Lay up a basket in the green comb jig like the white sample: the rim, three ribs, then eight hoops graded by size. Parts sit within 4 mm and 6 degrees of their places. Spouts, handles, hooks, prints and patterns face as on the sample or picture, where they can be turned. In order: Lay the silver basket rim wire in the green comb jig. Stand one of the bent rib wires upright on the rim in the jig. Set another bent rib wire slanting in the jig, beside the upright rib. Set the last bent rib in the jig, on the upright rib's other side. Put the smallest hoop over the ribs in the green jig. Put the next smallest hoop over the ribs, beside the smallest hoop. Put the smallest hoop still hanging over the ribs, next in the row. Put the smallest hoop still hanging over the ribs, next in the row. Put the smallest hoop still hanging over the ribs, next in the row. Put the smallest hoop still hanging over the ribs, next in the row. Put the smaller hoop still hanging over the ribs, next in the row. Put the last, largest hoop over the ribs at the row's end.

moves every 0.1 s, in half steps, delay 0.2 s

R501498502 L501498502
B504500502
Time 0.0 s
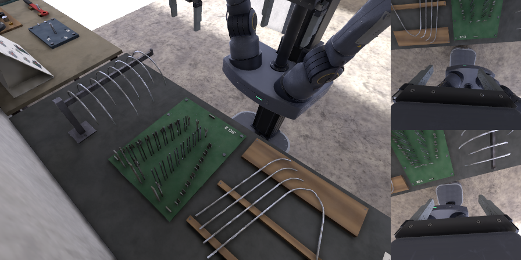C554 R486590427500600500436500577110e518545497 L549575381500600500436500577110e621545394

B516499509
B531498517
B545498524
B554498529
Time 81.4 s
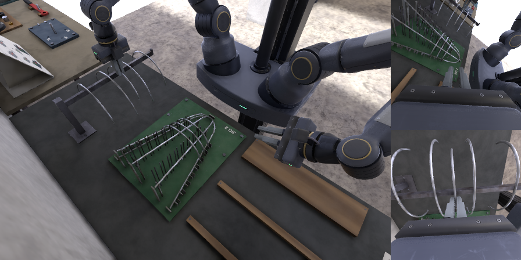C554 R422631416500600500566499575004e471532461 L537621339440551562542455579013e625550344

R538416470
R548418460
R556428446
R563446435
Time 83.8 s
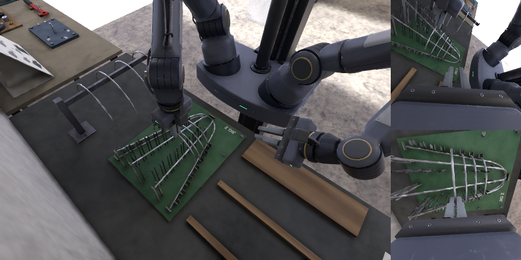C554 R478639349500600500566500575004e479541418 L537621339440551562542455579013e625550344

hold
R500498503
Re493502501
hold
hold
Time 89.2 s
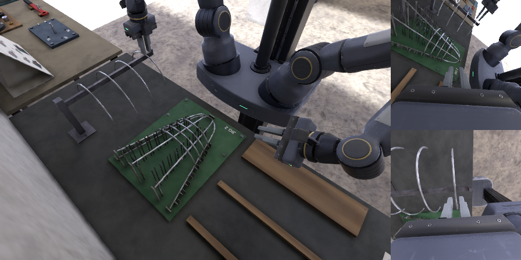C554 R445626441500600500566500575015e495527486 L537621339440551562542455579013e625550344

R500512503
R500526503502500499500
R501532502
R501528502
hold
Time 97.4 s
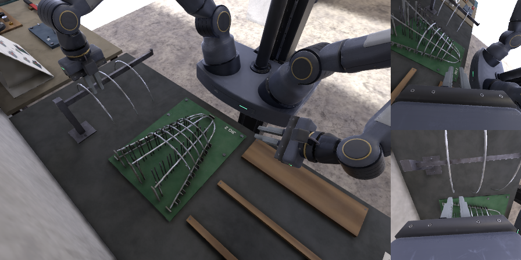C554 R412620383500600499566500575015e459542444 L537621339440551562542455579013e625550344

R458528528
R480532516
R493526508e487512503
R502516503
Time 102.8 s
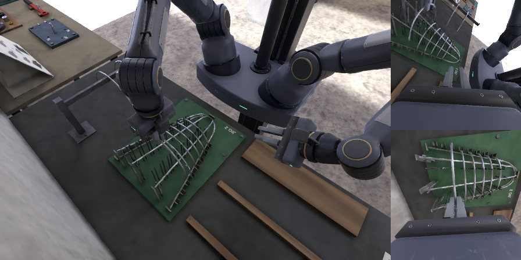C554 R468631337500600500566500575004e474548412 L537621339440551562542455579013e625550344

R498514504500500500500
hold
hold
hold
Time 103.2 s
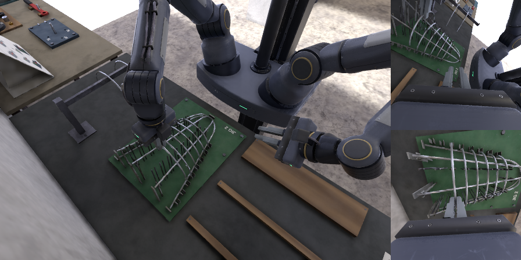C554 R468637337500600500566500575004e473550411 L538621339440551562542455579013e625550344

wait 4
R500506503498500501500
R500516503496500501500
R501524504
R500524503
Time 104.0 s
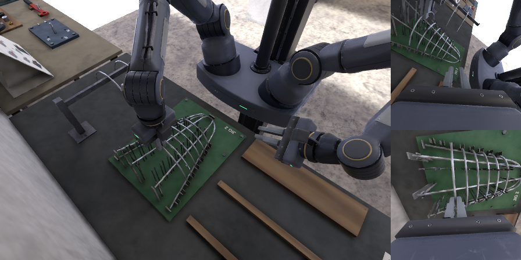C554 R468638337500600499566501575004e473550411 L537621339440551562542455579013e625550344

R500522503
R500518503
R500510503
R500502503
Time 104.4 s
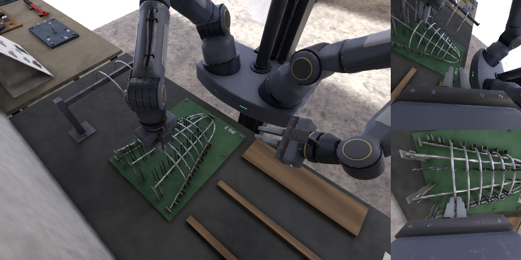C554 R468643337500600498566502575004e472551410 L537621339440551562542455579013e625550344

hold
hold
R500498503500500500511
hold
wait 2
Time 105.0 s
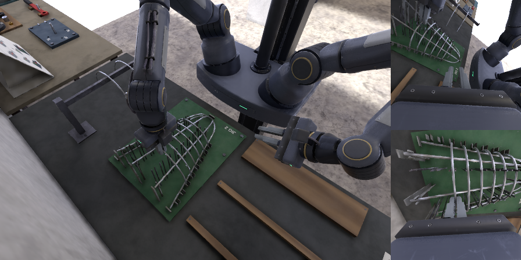C554 R468644337500600498566502575004e472552409 L537621339440551562542455579013e625550344

R500494503
R501476504
R499456508
R489438531
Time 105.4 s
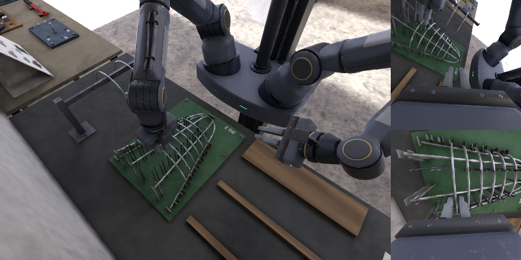C554 R468644337500600498566501575015e472552409 L537621339440551562542455579013e625550344

R478434556
R466450580
R460468595
R455480604e482466588
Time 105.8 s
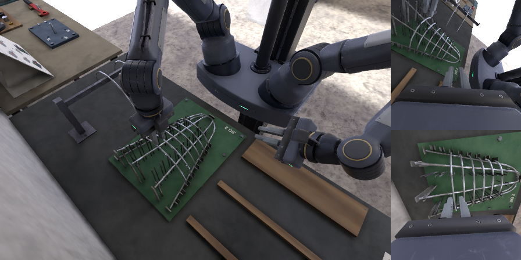C554 R466634341499600498566502575015e472545417 L538621339440551562543455579013e625550344

R456482603
R455484604
R455482604
R456482603
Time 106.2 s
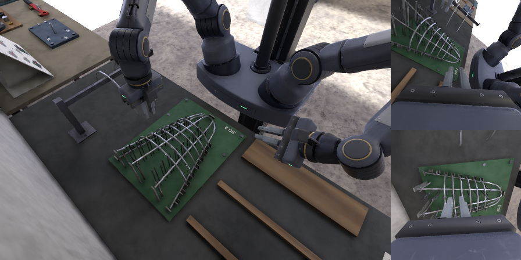C554 R458628361500600498566502575015e469537436 L537621339440551562543455579013e625550344

R456482603503500500500
R456484603
R456482603
R456482603502500499500
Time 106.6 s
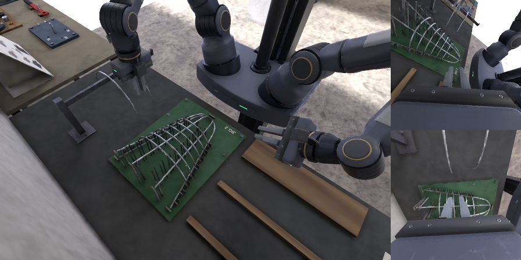C554 R447624385500600498566502575015e472532453 L537621339440551562543455579013e625550344

R456484603
R456486603
R458490599
R468508579
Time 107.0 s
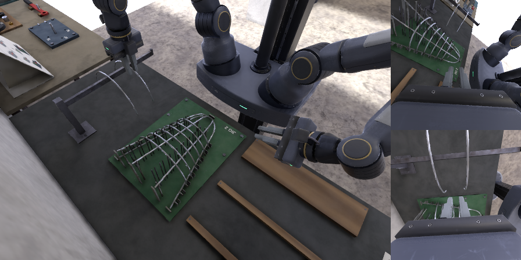C554 R437620407500600499566501575015e477529467 L537621339440551562543455579013e625550344

R476528554
R488534530503500500500
R496528514
R501516504
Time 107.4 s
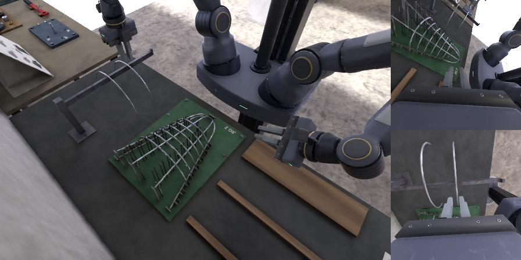C554 R431621422500600499566501575015e480528473 L537621339440551562542455579013e625550344

hold
hold
hold
hold
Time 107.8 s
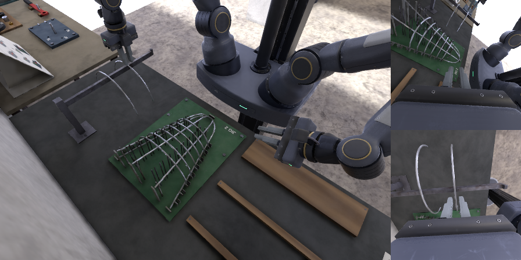C554 R430626425500600500566500575015e479529472 L537621339440551562542455579013e625550344

hold
R502500499
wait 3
R500512503
R500526503
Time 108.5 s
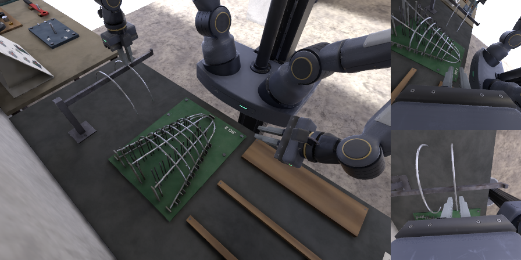C554 R430626424500600500566500575015e479529471 L537621339440551562542455579013e625550344

R501532502
R501526502
R501516502
hold
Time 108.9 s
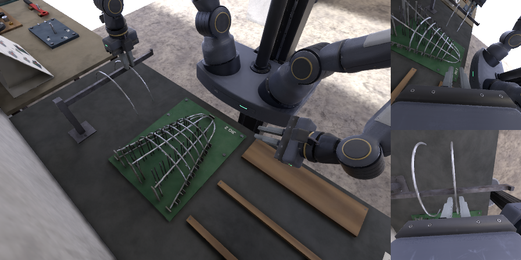C554 R430631424500600500566500575015e477529470 L537621339440551562542455579013e625550344

hold
hold
R500498503500500500485
hold
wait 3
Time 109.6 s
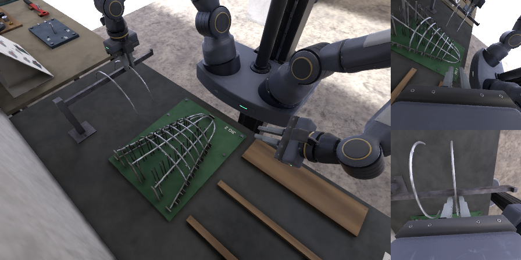C554 R429633424500600500566500575015e476530469 L537621339440551562542455579013e625550344

hold
R501488502
R503466500
R508440494
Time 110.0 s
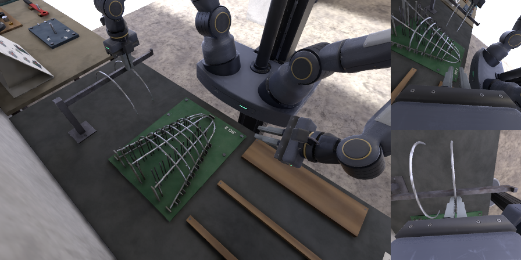C554 R429633425500600500566500575004e476530469 L537621339440551562542455579013e625550344

R520420484
R535410473
R546410461
R553416448
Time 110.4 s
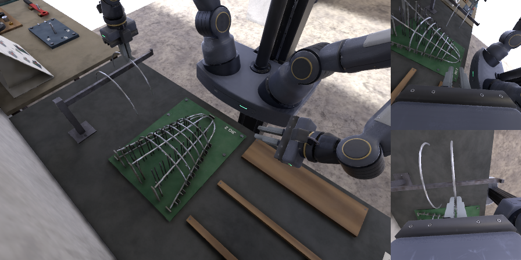C554 R432619422500600500566500575004e481528473 L537621339440551562542455579013e625550344

R553426438
R548444425
R540464408
R534484397
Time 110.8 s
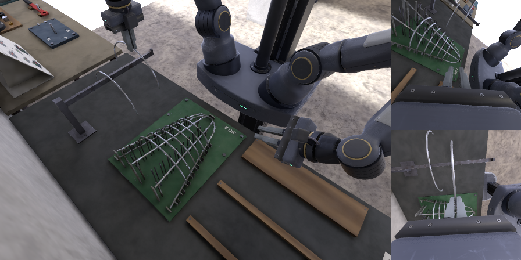C554 R443602410500600500566500575004e485527475 L537621339440551562542455579013e625550344

R528494394
R527498392e459516422
R526500393
R524500395
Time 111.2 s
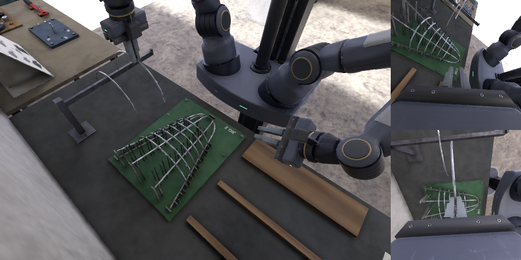C554 R449599388500600501566499575004e478528462 L537621339440551562542455579013e625550344

R526500393
R526500393
R526500393
R525506396
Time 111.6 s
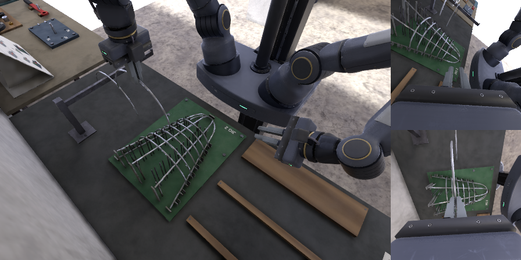C554 R454599367500600501566499575004e472533443 L537621339440552561542455579013e625550344

R525520399
R521542407
R516566426
R509588450
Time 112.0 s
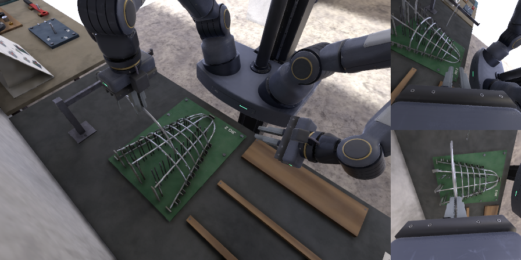C554 R460602342500600501566499575004e473542421 L537621339440551561542455579013e625550344

R505600473
R503598490e482530484
R500584500
R500562503
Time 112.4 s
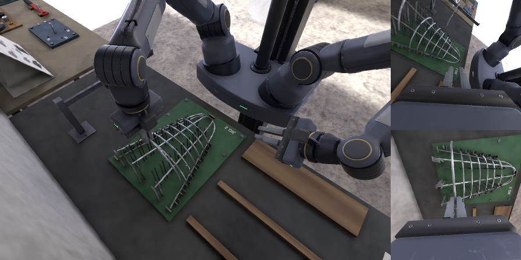C554 R462619332500600501566499575004e473551409 L537621339440551562542455579013e625550344

R499542506
R501524504
hold
hold
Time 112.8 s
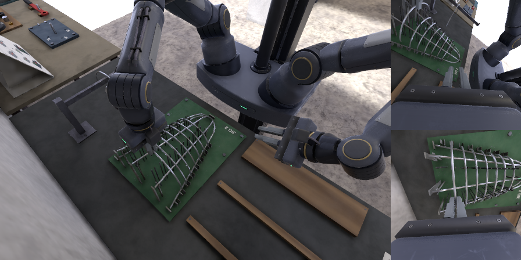C554 R462634331500600500566500575004e470555407 L538621339440551562542455579013e625550344

hold
hold
hold
R499496506
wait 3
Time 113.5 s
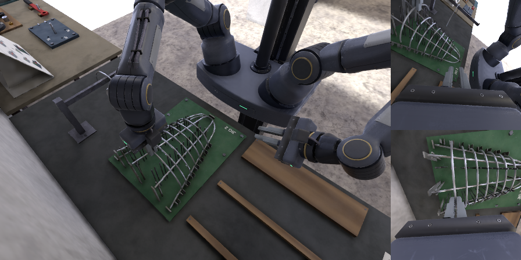C554 R462635332500600500566500575004e470555407 L537621339440551562542455579013e625550344

R500510503498500501500
R500520503497500502500
R498524504
R498522504
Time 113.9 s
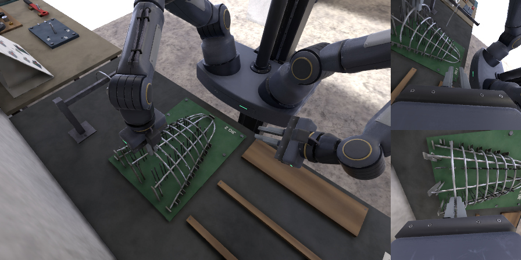C554 R462635332500600500566500575004e470555407 L537621339440551562542455579013e625550344

R500522503
R500518503
R500510503
hold
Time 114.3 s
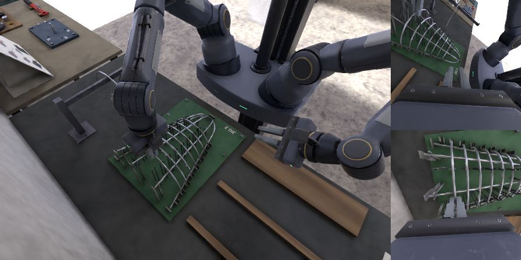C554 R462641332499600499566501575004e470556406 L537621339440551562542455579013e625550344

hold
hold
R500498503500500500511
hold
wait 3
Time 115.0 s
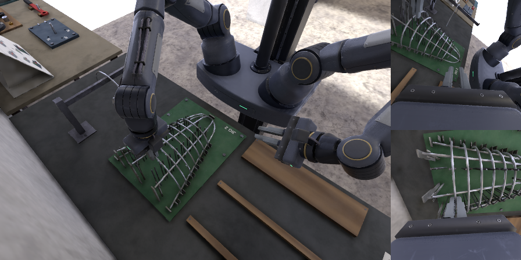C554 R462642332499600499566501575004e470557406 L537621339440551562542455579013e625550344

hold
R500488503
R501468504
R494448515
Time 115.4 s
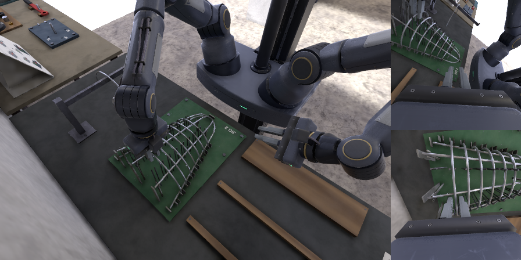C554 R462642332499600499566501575015e470557406 L537621339440551562542455579013e625550344

R480434533
R464438558
R453460580e474462571
R445476592
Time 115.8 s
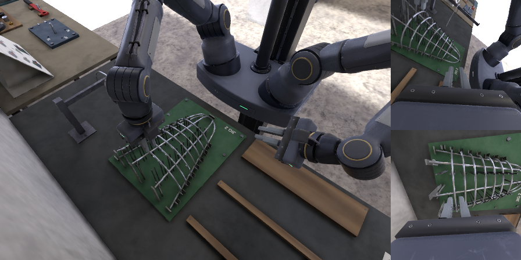C554 R460633335499600499566502575015e470552410 L538621339440551562543455579013e625550344

R443484593
R446484590
R443484593
R443484593
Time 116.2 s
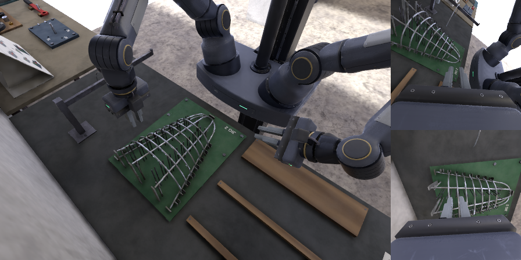C554 R448626354499600499566502575015e465544426 L537621339440551562543455579013e625550344

R445486592
R445484592502500499500
R446484590
R445486589e497492558
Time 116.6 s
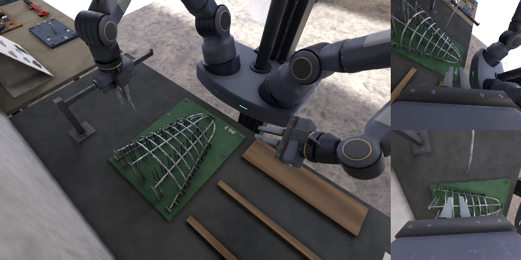C554 R436623374499600499566502575015e464538442 L537621339440551562543455579013e625550344

R443486593
R445486592
R446488590
R455504576
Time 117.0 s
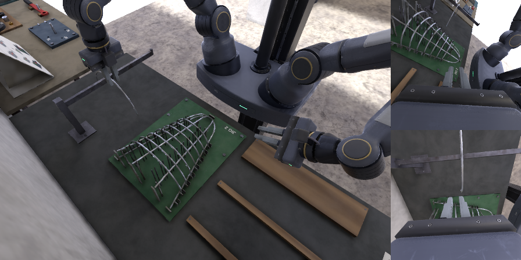C554 R424620393499600499566501575015e464536454 L537621339440551562542455579013e625550344

R466524557
R480534533
R491530515
R499520506
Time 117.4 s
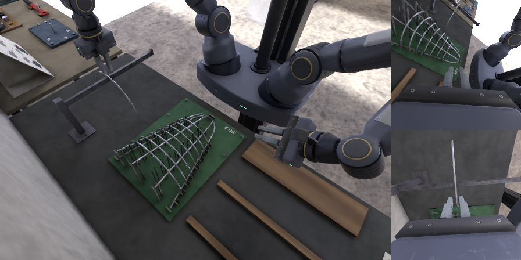C554 R415622407500600499566501575015e465535461 L537621339440551562542455579013e625550344

hold
hold
hold
hold
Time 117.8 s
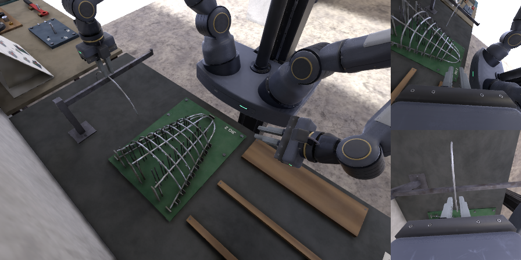C554 R415626408499600500566501575015e464536461 L537621339440551562542455579013e625550344

hold
R500500500
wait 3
R503512500499500498500
R502526499
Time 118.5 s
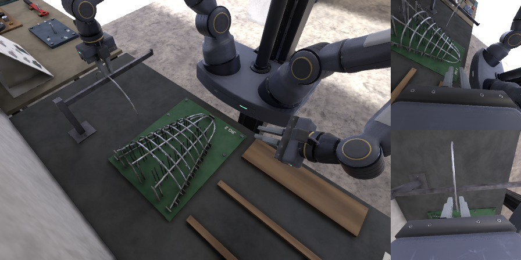C554 R415626408499600500566501575015e464536461 L537621339440551562542455579013e625550344

R500532500
R500526500
R501516502
hold
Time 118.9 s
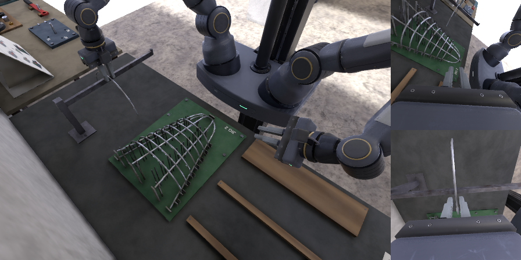C554 R415631407500600499566500575015e462537460 L537621339440551562542455579013e625550344

hold
R501498502500500500500
R501498502500500500485
hold
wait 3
